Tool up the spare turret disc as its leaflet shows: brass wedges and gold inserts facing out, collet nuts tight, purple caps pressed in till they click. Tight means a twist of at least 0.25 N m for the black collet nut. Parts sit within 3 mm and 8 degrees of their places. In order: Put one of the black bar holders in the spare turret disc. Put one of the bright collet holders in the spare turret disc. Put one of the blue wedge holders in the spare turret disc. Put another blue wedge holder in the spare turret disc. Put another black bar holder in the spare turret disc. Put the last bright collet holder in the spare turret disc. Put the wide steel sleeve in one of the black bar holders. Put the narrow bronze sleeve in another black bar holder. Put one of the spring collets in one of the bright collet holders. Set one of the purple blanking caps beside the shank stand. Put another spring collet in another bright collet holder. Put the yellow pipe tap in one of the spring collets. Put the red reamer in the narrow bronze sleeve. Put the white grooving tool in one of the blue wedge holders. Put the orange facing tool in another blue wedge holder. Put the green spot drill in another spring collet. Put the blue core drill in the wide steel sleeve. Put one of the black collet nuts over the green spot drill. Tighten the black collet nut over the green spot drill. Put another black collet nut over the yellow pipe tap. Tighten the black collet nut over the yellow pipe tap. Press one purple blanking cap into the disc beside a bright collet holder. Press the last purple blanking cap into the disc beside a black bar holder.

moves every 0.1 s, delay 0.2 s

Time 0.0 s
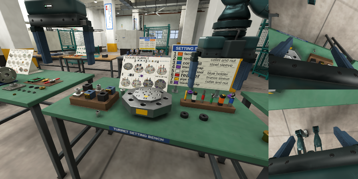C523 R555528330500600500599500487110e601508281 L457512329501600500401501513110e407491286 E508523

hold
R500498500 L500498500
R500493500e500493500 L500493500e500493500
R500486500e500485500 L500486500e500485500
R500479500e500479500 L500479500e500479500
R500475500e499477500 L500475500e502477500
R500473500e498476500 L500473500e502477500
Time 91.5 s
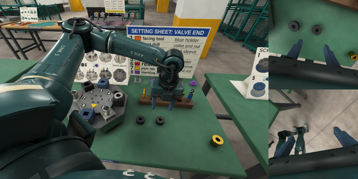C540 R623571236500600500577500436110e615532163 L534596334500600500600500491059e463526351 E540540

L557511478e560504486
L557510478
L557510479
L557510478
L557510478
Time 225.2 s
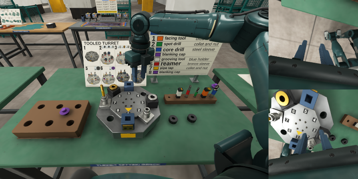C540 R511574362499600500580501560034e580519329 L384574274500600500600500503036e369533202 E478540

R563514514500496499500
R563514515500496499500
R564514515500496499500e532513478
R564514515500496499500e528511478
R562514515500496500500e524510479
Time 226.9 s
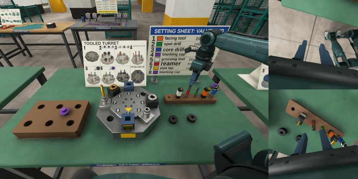C540 R576589377499600500570501572034e610533310 L384574274500600500600500503036e369533202 E478540

hold
hold
R500508502
R499517503500500499500
R500523502
R500525501
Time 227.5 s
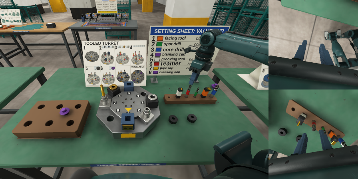C540 R576591378499600500570501572034e609533311 L384574274500600500600500503036e369533202 E478540

R500526500
R500525500
R500519500
R500512500
R500506500
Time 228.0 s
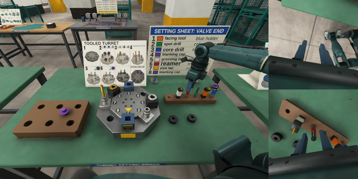C540 R576604378500600499570500572034e608536312 L384574274500600500600500503036e369533202 E478540

R500502500
hold
R500500500501500500466
hold
hold
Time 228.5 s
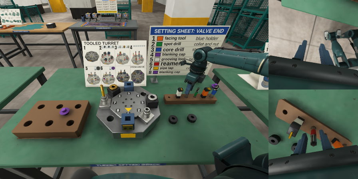C540 R576606378500600500570500572034e609536312 L384574274500600500600500503036e369533202 E478540

hold
hold
hold
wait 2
R500494500
R500486500
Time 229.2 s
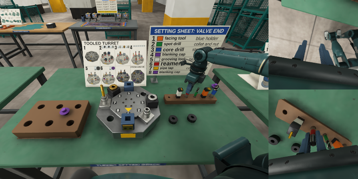C540 R576606378500600500570499572016e609536312 L384574274500600500600500503036e369533202 E478540

R499473500
R499463500
R500456501e500488499
R499454500
R490459500
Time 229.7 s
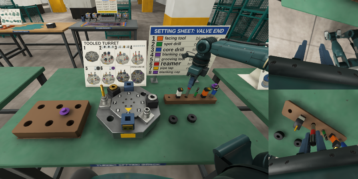C540 R576592378500600501570499572016e609534311 L384575274500600500600500503036e369533202 E478540

R478467499
R459478498499500500500
R444488496e478486519
R435494496
R434494496
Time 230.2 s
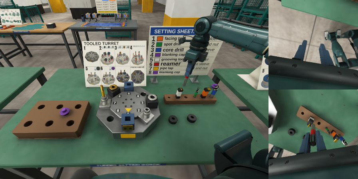C540 R560577377500600500570500572016e603528316 L384575274500600500600500503036e369533202 E478540

R434495495
R435495495
R435494496e459488520
R435494496e455488518
R435493496e452490516
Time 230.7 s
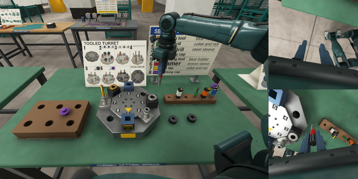C540 R525574375501600500570500572016e584522328 L384575274500600500600500503036e369533202 E478540

R435494496e449495514
R435494496e446494510
R436495496e444496506
R439494496e445497502
R446495496e449500499
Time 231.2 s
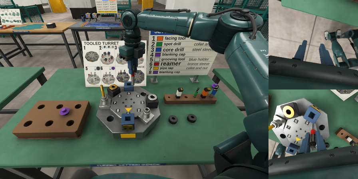C540 R491571372501600500570500572016e555518335 L384575274500600500600500503036e369533202 E478540

R461496497e462501497
R476497499e476501497
R490498500
hold
hold
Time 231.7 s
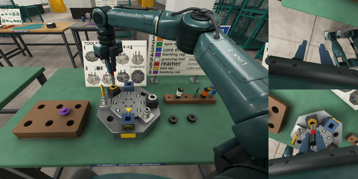C540 R473569371501600500570500572016e537519334 L384575274500600500600500503036e369533202 E478540

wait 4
R501500501
hold
hold
hold
R500503499501500501500
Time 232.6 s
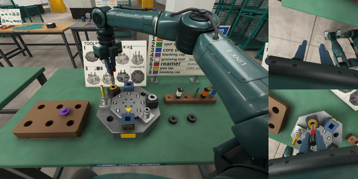C540 R473570371500600500570500572016e538519334 L384575274500600500600500503036e369533202 E478540

R499508498
R500511498
R499512499
R500513500
R500516499
R500519499
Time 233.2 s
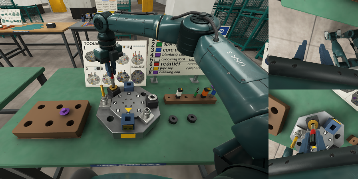C540 R473575371499600501570500572016e539521335 L384575274500600500600500503036e369533202 E478540

R500519500
R500515500
R500510500
R500505500
hold
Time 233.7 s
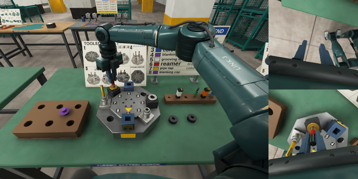C540 R473584371500600501570500572016e540526336 L384575274500600500600500503036e369533202 E478540

hold
R500500500500500500515
R500500500500500500513
Re500497499
R500499500
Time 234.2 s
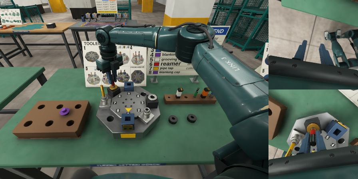C540 R473584371500600501570500572024e540526336 L384575274500600500600500503036e369533202 E478540

R500494499
R500487500
R500475500
R500466500
R502461500500501500500
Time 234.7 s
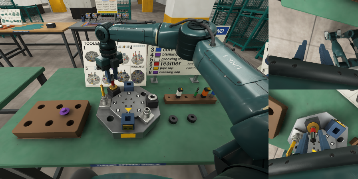C540 R473578371500600501570500572029e539523335 L384574274500600500600500503036e369533202 E478540

R508465501500502500509e505481495
R526483502500506500500
R546503504500511500500
R558516505500514500500
R560518505499515500500e555504497
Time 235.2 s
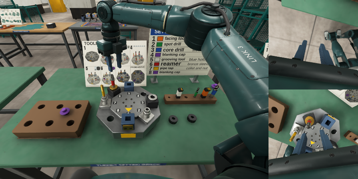C540 R483567371499600501576500565038e549517334 L384575274500600500600500503036e369533202 E478540

R559519504499515500500
R560519504499515500500
R561520504500515499500
R561520505500515499500
R559519504499515500500e542511483
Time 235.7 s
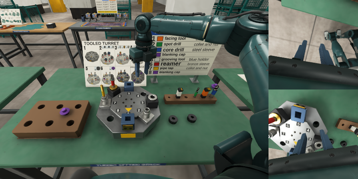C540 R515577374499600501591500542038e577521331 L384575274500600500600500503036e369533202 E478540

R560519504499515500500e538510482
R560519505500515500500e536511480
R560519505500515499500e532512480
R555518504499514499500
R548516504500512500500
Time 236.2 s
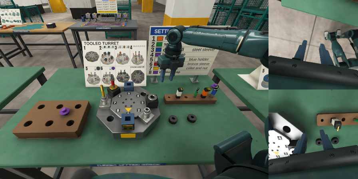C540 R547587376500600501599500516038e597527321 L384575274500600500600500503036e369533202 E478540

R536512503500509500500
R523507502500506500500
R510503500
hold
hold
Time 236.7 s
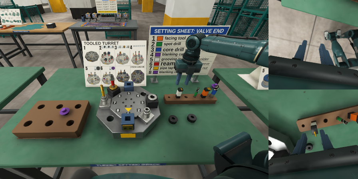C540 R563593378499600500600501501038e605531315 L384574274500600500600500503036e369533202 E478540

hold
hold
hold
R499499500
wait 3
R500508500
R501517501500500499500
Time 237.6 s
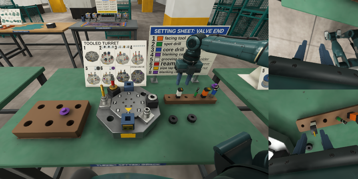C540 R563592378500600500600500501038e605531315 L384574274500600500600500503036e369533202 E478540

R501522500
R501523500
R500523500
R500521500e497501503
R500516500e498500502
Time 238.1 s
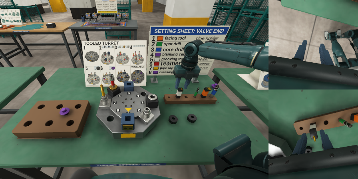C540 R563602378501600500600499501038e604534316 L384574274500600500600500503036e369533202 E478540

R500510500
R500505500
hold
hold
R500500500500500500462
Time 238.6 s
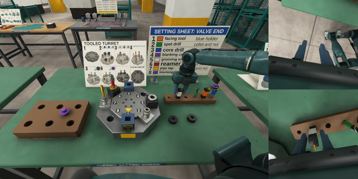C540 R563608378500600500600500501038e603535317 L384575274500600500600500503036e369533202 E478540

hold
hold
hold
hold
hold
hold
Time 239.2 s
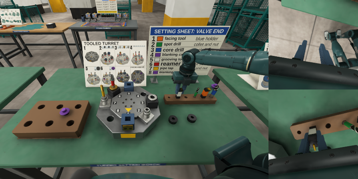C540 R563608378500600500600500501020e603535317 L384575274500600500600500503036e369533202 E478540

hold
R500494500
R500488500
R499478500
R498470500500498500500
R493469501500491500500
R486474501500483500500
